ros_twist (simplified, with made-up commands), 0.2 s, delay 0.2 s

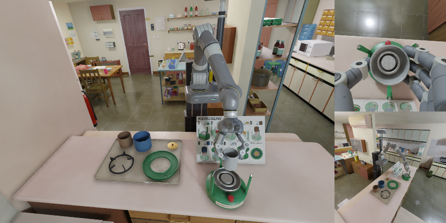R 725 50 1185, 48 -4 -87, -8 -100 0, 62, tips 0 -45 176, 30 31 178, 0 41 178, -30 31 178. Base. Camera 1284 -190 1761, -86 -6 -51, -3 100 -7

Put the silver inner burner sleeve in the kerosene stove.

twist: {linear: {x: -0.002, y: 0.002, z: -0.164}, angular: {x: 0.00, y: 0.00, z: 0.00}}
gripper: {position: 0.048}
thumb: {thumb_x: 0.000, thumb_y: 0.000, thumb_z: 0.000}
index: {index_x: 0.000, index_y: 0.000, index_z: 0.000}
middle: {middle_x: 0.000, middle_y: 0.000, middle_z: 0.000}
ring: {ring_x: 0.000, ring_y: 0.000, ring_z: 0.000}
cmd_vel: {linear: {x: 0.000, y: 0.000}, angular: {z: 0.00}}
